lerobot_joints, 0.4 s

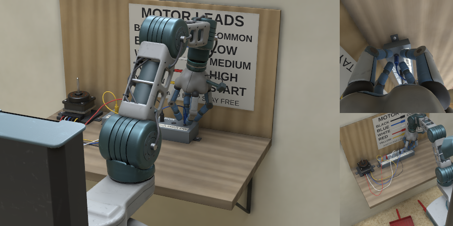R joints 2 3 29 80 -25 67 -103, 671 24 73, 3 16 -99, -51 85 12, 32, tips 0 -26 157, 26 0 158, 0 25 158, -25 0 157. Torso joints 518. Camera -833 -554 719, 86 36 -37, 39 -92 0
{"j1.pos": 2.4, "j2.pos": 3.3, "j3.pos": 29.3, "j4.pos": 80.3, "j5.pos": -25.2, "j6.pos": 67.4, "j7.pos": -102.8, "grip.pos": 20, "thumb_x.pos": 0.0, "thumb_y.pos": -26.0, "thumb_z.pos": 157.3, "index_x.pos": 26.2, "index_y.pos": 0.0, "index_z.pos": 157.7, "middle_x.pos": 0.0, "middle_y.pos": 24.8, "middle_z.pos": 157.8, "ring_x.pos": -24.9, "ring_y.pos": 0.0, "ring_z.pos": 157.4, "t1.pos": 517.9}

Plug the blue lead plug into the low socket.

{"j1.pos": -1.0, "j2.pos": -2.3, "j3.pos": 30.5, "j4.pos": 77.1, "j5.pos": 0.2, "j6.pos": 72.6, "j7.pos": -117.5, "grip.pos": 19, "thumb_x.pos": 0.0, "thumb_y.pos": -25.0, "thumb_z.pos": 157.4, "index_x.pos": 25.5, "index_y.pos": 0.0, "index_z.pos": 157.6, "middle_x.pos": 0.0, "middle_y.pos": 25.0, "middle_z.pos": 157.4, "ring_x.pos": -25.0, "ring_y.pos": 0.0, "ring_z.pos": 157.5, "t1.pos": 517.9}
